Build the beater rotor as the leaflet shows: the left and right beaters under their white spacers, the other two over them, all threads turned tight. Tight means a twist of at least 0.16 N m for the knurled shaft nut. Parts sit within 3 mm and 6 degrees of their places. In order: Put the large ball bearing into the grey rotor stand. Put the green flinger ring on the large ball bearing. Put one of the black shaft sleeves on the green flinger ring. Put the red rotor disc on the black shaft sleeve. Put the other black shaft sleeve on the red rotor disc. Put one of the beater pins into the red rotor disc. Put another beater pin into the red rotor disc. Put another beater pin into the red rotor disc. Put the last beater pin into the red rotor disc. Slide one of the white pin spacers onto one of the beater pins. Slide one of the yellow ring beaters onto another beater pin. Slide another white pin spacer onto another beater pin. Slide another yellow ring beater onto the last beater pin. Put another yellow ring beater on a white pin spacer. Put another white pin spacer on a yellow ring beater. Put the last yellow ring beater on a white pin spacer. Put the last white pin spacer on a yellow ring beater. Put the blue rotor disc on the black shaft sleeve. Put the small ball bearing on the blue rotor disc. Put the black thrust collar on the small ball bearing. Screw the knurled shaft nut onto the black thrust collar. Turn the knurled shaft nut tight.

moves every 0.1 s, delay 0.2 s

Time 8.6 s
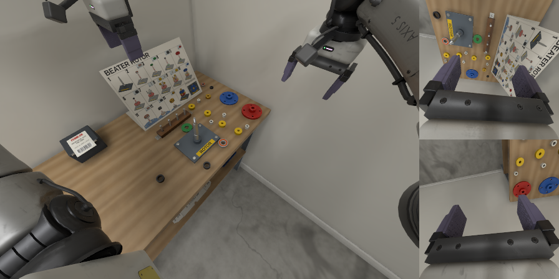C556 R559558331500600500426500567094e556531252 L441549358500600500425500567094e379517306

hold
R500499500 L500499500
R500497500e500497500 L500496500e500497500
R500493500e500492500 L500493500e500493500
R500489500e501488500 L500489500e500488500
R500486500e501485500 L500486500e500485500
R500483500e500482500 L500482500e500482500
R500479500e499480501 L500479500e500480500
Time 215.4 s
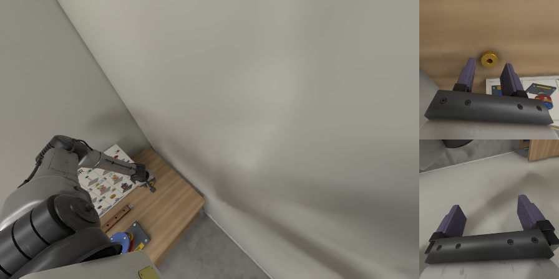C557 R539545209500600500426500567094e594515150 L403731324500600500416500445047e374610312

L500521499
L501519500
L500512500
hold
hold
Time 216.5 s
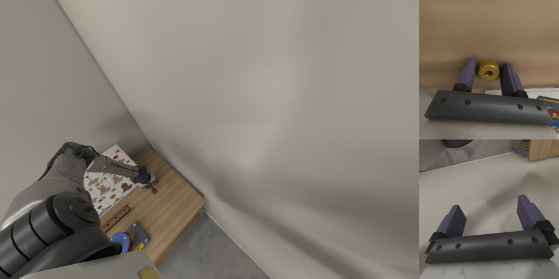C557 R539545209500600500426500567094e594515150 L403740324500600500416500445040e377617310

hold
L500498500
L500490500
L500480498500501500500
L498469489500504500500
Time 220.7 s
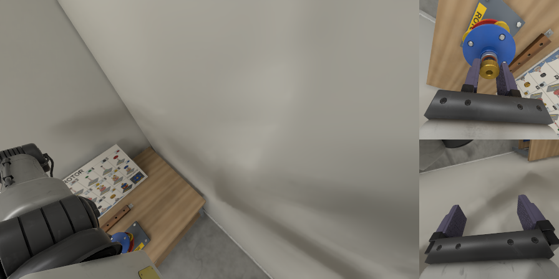C557 R539546209500600500426500567094e594515150 L390697243500600500414500551032e358600298

L499501500500558500500
L498501501500558500500e506504507
L498501501500558500500
L498501501500557500500
L498501501500557500500
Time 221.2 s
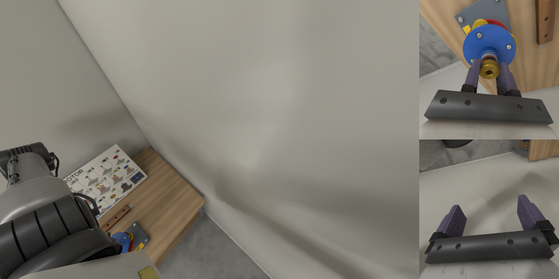C557 R539545209500600500426500567094e594515150 L391697243500600500497500600032e360602301

L498501502500558500500
L498501502501558500500
L498501502501558500500
L499501503501558501500
L499501503501558501500e507505507
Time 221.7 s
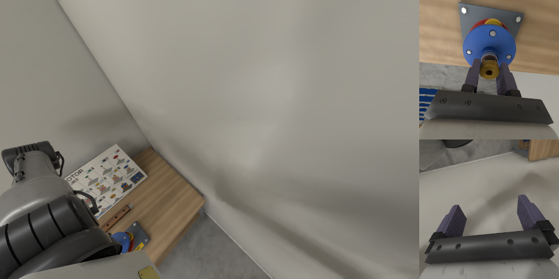C557 R539545209500600500426500567094e594515150 L390697242501600499577500564032e362602302

L499501503501558500500
L500501503501557500500
L500501503501557500500
L500501502501558499500
L500501502500558499500
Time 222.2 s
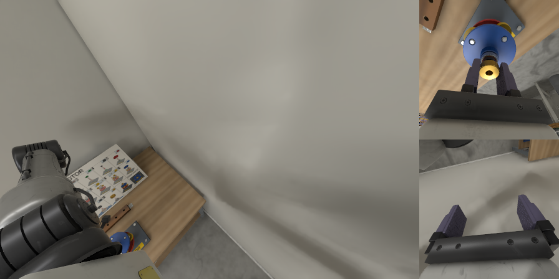C557 R539545209500600500426500567094e594515150 L390697242500600499595500469032e365604305

L501501502500557500500
L501501502500558500500e509505507
L501501502500558499500
L501501501500558499500
L501501501500557499500
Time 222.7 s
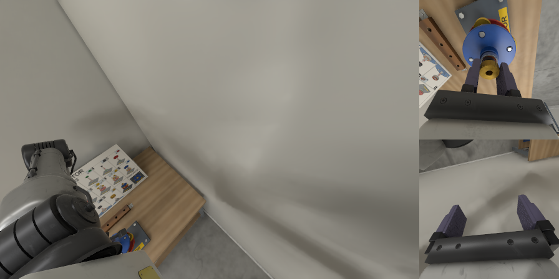C557 R539545209500600500426500567094e594515150 L390697243499600500513500401032e368607308

L501501501500557499500e504503503
L501501500500558499500
L501501500500546500500
L501501500500524500500
L501501500500507500500
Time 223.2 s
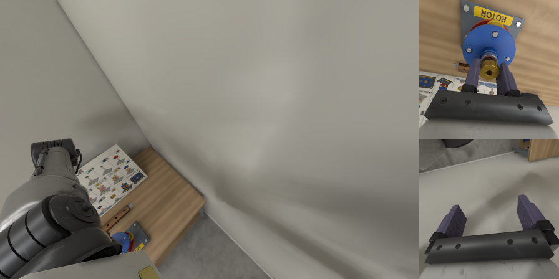C557 R539545209500600500426500567094e594515150 L390697243500600500427500432032e371608310

hold
hold
L501501500500500500511
hold
hold
hold
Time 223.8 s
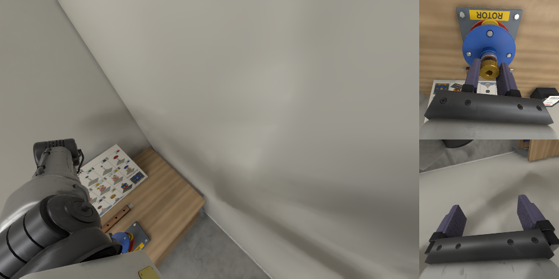C557 R539545209500600500426500567094e594515150 L390697243500600500423500436032e371609310

hold
hold
L500500500500488500500
L500500500500467500500
L499500500500450500500
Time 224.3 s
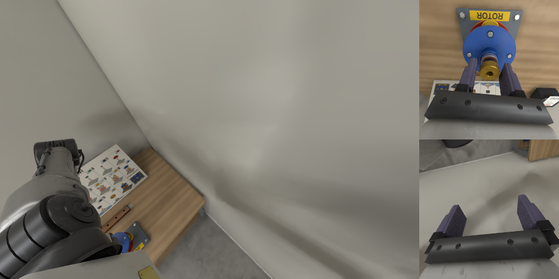C557 R539545209500600500426500567094e594515150 L390698243500600500426500432043e371609310

L499500499500445500500
L500500500500444500500
L500500500500444500500
L500499500500443500500
L500500500500443500500
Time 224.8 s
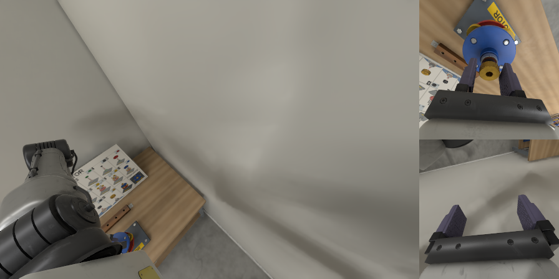C557 R539545209500600500426500567094e594515150 L390698243500600500511500401043e367606307

L500500500500444500500
L500500500500444500500
L500500500500444500500
L500500500500444500500
L500500500500444500500e497498497
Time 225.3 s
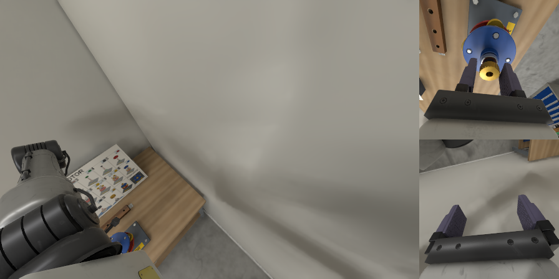C557 R539545209500600500426500567094e594515150 L390697243500600500585500447043e364604305

L500500500500444501500
L500500500500444501500
L500500500500443500500
L500500500500443500500
L500500500500444500500
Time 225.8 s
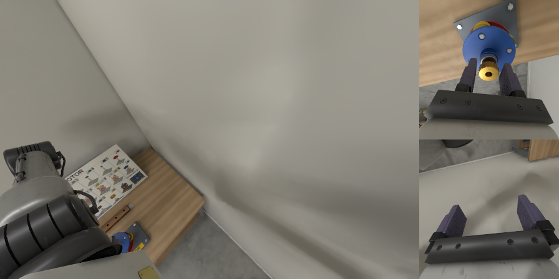C557 R539545209500600500426500567094e594515150 L390698243500600500585500552043e362603302

L500500500500444500500
L500500500500444500500
L500500500500444500500e498499498
L500500500500443500500
L500500501500444500500
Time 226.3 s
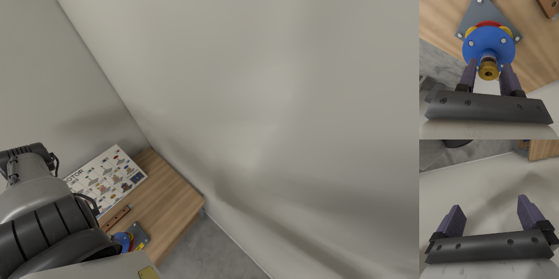C557 R539545209500600500426500567094e594515150 L390698243500600500512500599043e360601300

L500499500500444500500
L500500500500444500500
L500500499500444500500
L500500500500455500500
L500500500500477500500
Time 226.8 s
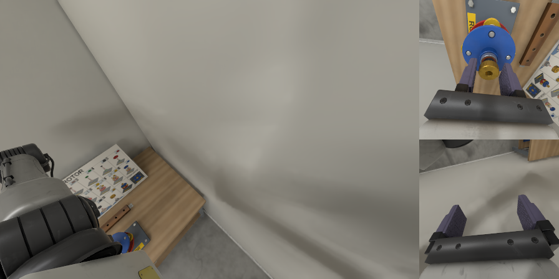C557 R539545209500600500426500567094e594515150 L390697243500600500417500556043e357600297

hold
hold
hold
L500500500500500500481
hold
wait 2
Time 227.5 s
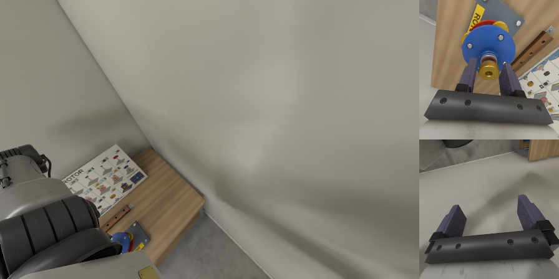C557 R539545209500600500426500567094e594515150 L390697243500600500407500538043e357599296

hold
hold
L500500500500512500500
L500500500500533500500
L500500500500550500500
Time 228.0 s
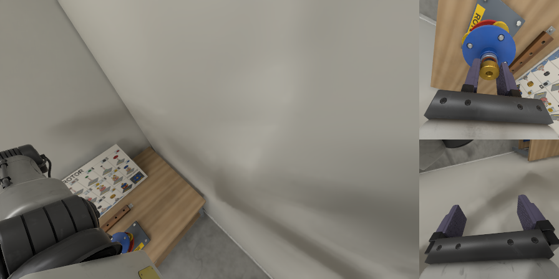C557 R539545209500600500426500567094e594515150 L390697243500600500408500539032e357599297

L499500500500556500500
L499500500500556500500
L499500500500556500500e506504507
L499500501500556500500
L499500501500556500500
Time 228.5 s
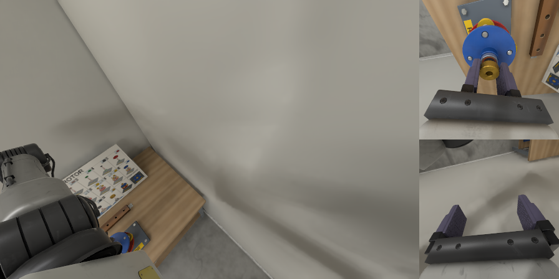C557 R539545209500600500426500567094e594515150 L390697243500600500472500596032e359601299

L499500501500557500500
L499500501500557500500
L499500501500556500500
L499500501500556500500
L499500501500557500500
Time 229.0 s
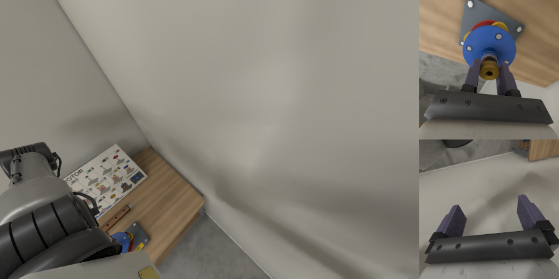C557 R539545209500600500426500567094e594515150 L390698243500600500566500576032e361602301

L499500502500557500500
L500500502500557500500e507504507
L500500502500556500500
L500500502500556499500
L500500502500556499500
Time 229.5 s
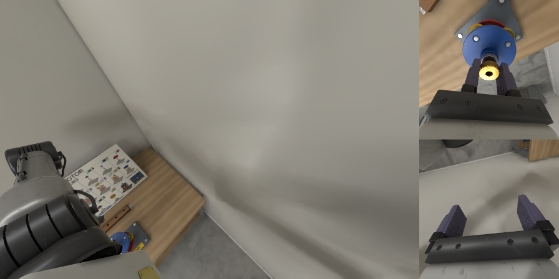C557 R539545209500600500426500567094e594515150 L390698242500600500599500485032e364604304

L500500502500556500500
L500500501500556500500
L501500501500556499500
L501500501500556499500
L501500501500557499500e508505507
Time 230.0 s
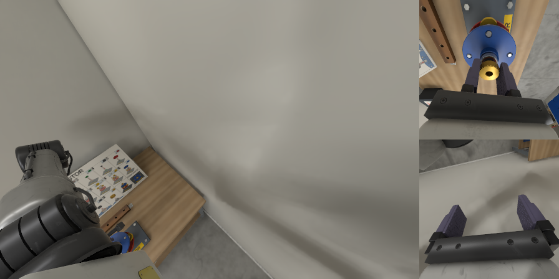C557 R539545209500600500426500567094e594515150 L390698243500600500541500409032e366606306

L501500501500557499500
L501500501500556500500
L501500500500556500500
L501500500500544500500
L501500500500523500500
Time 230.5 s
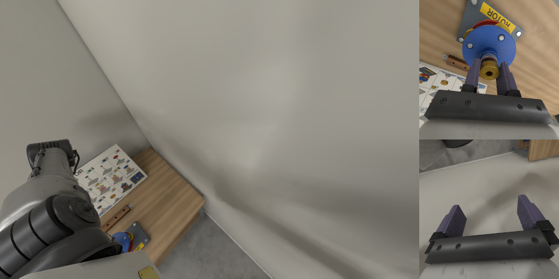C557 R539545209500600500426500567094e594515150 L390698243500600500445500416032e370608309

hold
hold
L500500500500500500511
hold
hold
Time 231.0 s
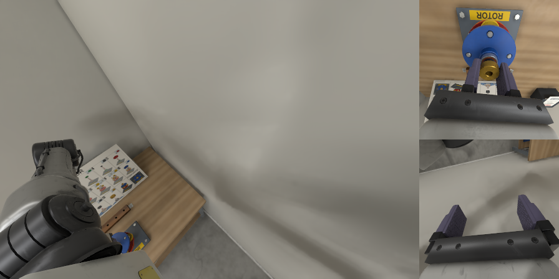C557 R539545209500600500426500567094e594515150 L390698243500600500423500436032e371609310

hold
L500500500500496500500
L500500500500478500500
L500500500500458500500
L500499500500446500500
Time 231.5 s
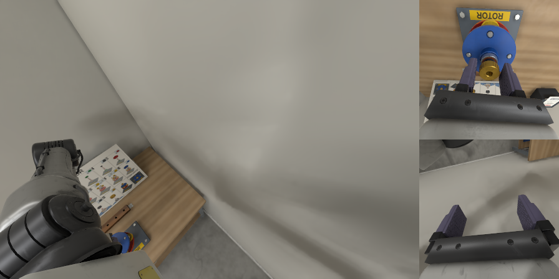C557 R539545209500600500426500567094e594515150 L390698243500600500424500435043e371609309

L500500500500444500500
L500500500500444500500
L500500500500444500500e496497497
L500500500500444500500
L500500500500444500500
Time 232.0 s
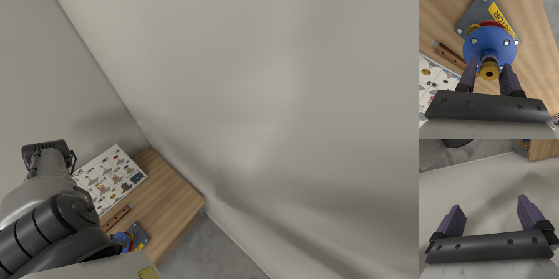C557 R539545209500600500426500567094e594515150 L390698243500600500511500401043e367606306

L499500500500443500500
L500500500500443500500
L500500500500444500500
L500500500500444500500
L500500500500444500500
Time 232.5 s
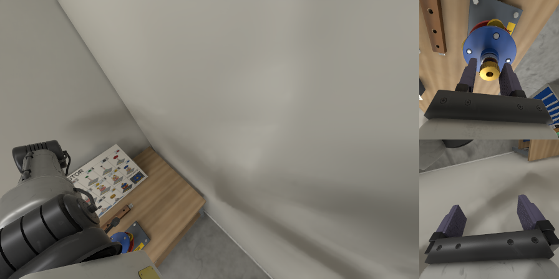C557 R539545209500600500426500567094e594515150 L390698243500600500590500456043e364604304

L500500500500444500500
L500500500500444500500
L500500500500443500500
L500500500500444500500e498498498
L500499500500444501500
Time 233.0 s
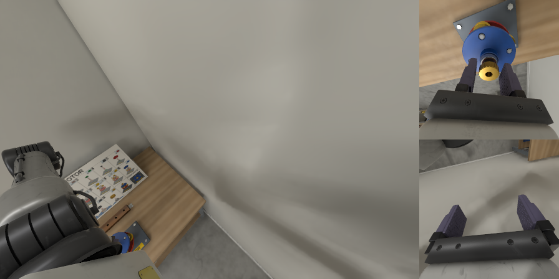C557 R539545209500600500426500567094e594515150 L390698243500600500585500552043e361602301

L501500501500444500500
L500500500500443500500
L499500500500444500500
L500500500500444500500
L500500500500444500500
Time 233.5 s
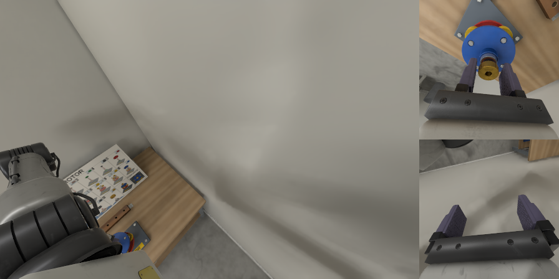C557 R539546209500600500426500567094e594515150 L390698243500600500512500599043e360602300

L500500500500444500500
L500500500500444500500
L500500500500448500500e498499497
L500500500500466500500
L501500500500486500500
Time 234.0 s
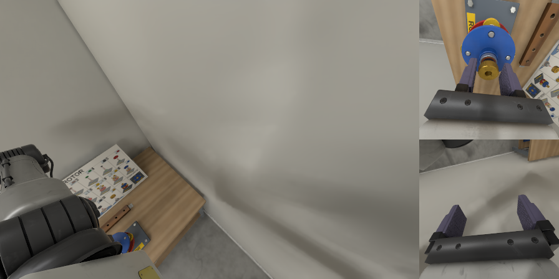C557 R539546209500600500426500567094e594515150 L390698243500600500417500556043e357600297

hold
L500500500
L500500500500501500481
hold
L500500500
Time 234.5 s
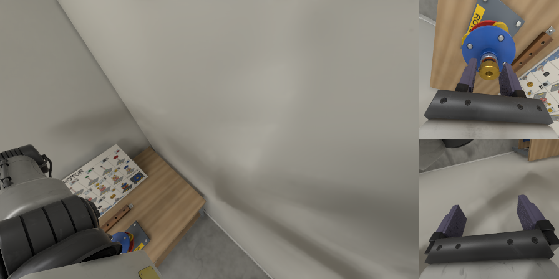C557 R539545209500600500426500567094e594515150 L390698243500600500407500538043e357600297

hold
hold
hold
L500500501500503500500
L500500501500522500500
L500500501500543500500
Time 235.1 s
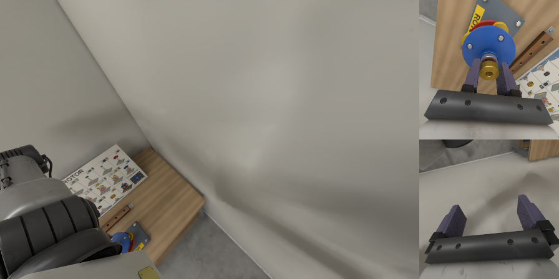C557 R539545209500600500426500567094e594515150 L390698243500600500408500538032e357600297

L500500500500554500500
L500500501500556500500
L500500501500556500500
L500500501500557500500
L500500501500556500500
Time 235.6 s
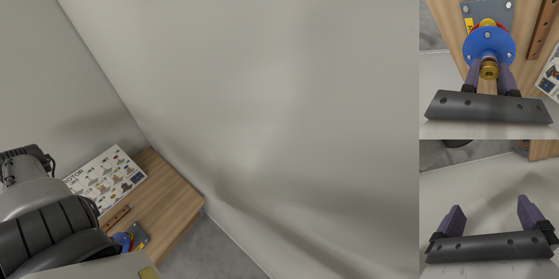C557 R539545209500600500426500567094e594515150 L390698243500600500462500593032e359601299

L500500501500556500500
L500500501500556500500e506504507
L500500501500557500500
L500500501500557500500
L500500501500557500500
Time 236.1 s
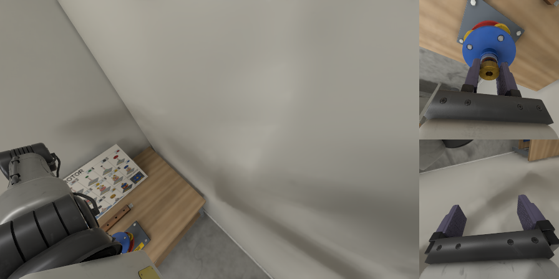C557 R539545209500600500426500567094e594515150 L390698243500600500557500582032e361603301

L500500501500556500500
L500500501500556500500
L500500501500556500500
L500500501500557500500
L500500501500557500500e507504507
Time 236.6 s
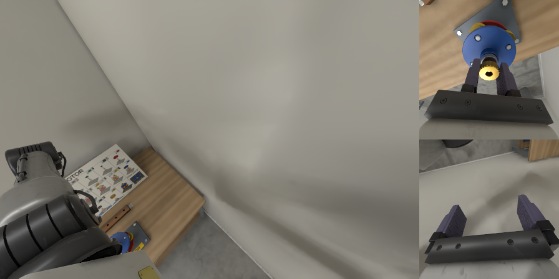C557 R539545209500600500426500567094e594515150 L390698243500600500600500506032e363604303

L500500501500556500500
L500500501500556500500
L500500501500556500500
L500500501500556500500
L500500501500556500500
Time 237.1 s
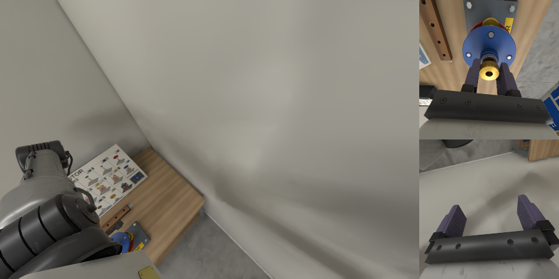C557 R539545209500600500426500567094e594515150 L390698243500600500550500413032e366606306

L500500501500557500500
L500500501500557500500
L500500501500556500500e510506507
L500500501500552500500
L500500501500534500500
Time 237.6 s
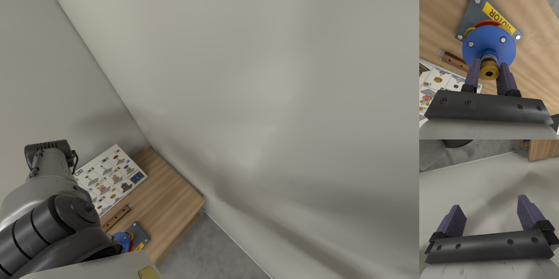C557 R539545209500600500426500567094e594515150 L390698243500600500454500411032e369608309

L500500501500514500500
hold
hold
L500500500500500500510
hold
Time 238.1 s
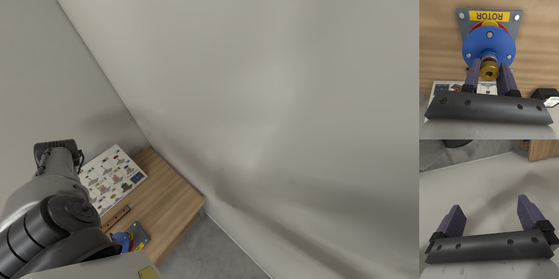C557 R539546209500600500426500567094e594515150 L390698243500600500422500437032e371609310

hold
hold
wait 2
L500500500500496500500
L500500500500477500500
L500500500500457500500
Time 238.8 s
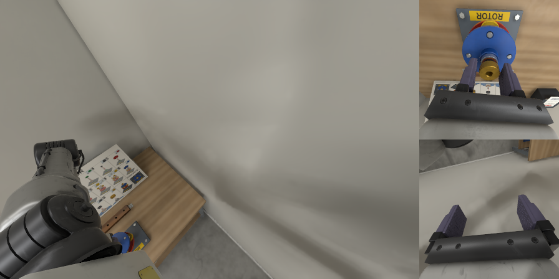C557 R539546209500600500426500567094e594515150 L390698243500600500422500437042e371609310

L500499500500446500500
L500500500500444500500
L500500500500444500500
L500500500500444500500
L500500500500443500500
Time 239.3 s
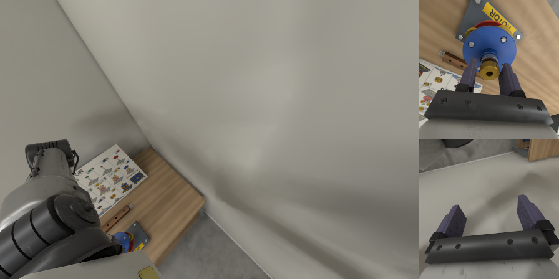C557 R539546209500600500426500567094e594515150 L390698243500600500491500400042e367607307

L500500500500444500500
L500500500500444500500e496498497
L500500500500444500500
L500500500500444500500
L500499500500444500500
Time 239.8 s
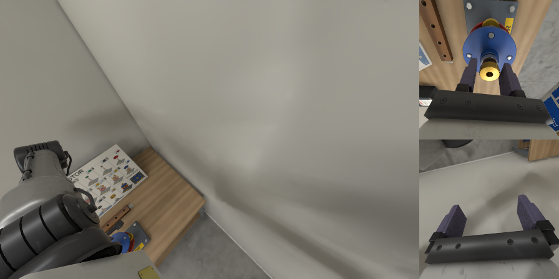C557 R539546209500600500426500567094e594515150 L390698243500600500579500439042e364605305

L500500500500443500500
L500500500500443500500
L500500500500444500500
L500500500500444500500
L500500500500444500500
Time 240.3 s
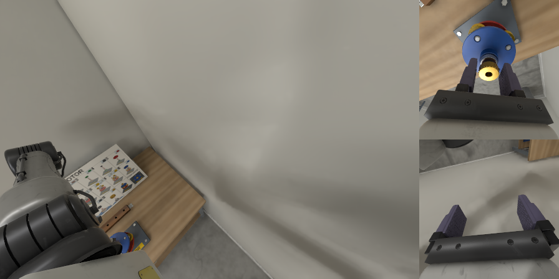C557 R539545209500600500426500567094e594515150 L390698243500600500594500534042e362603302

L500500500500444500500
L500500500500444500500e498498498
L500500500500444500500
L500500501500444500500
L500500500500444500500
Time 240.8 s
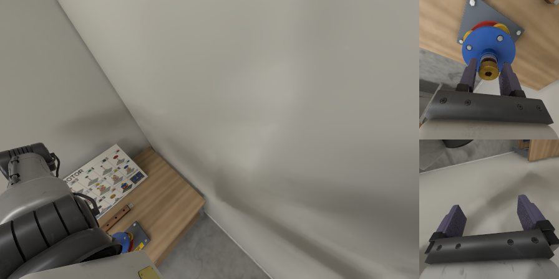C557 R539545209500600500426500567094e594515150 L390698243500600500522500598042e360601300

L500500500500443500500
L500500499500444500500
L500500500500444500500
L500500500500447500500
L500500500500466500500
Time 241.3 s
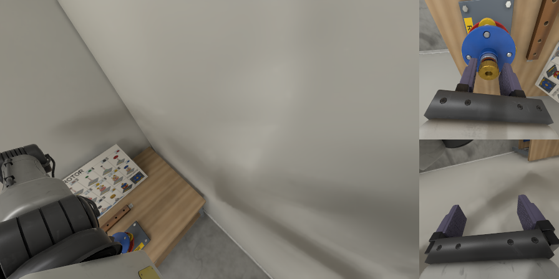C557 R539545209500600500426500567094e594515150 L390698243500600500430500571042e357600297

L500500500500487500500
L500500500
hold
L500500500500500500482
L500500500
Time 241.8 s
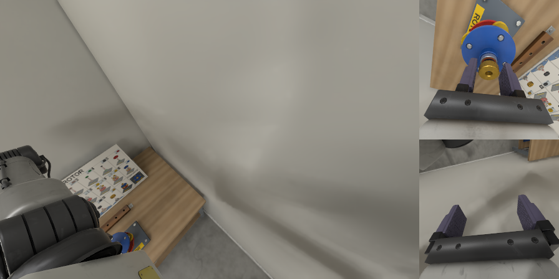C557 R539545209500600500426500567094e594515150 L390698243500600500408500538042e357600296

hold
hold
hold
hold
L500500500500504500500
L500500500500522500500
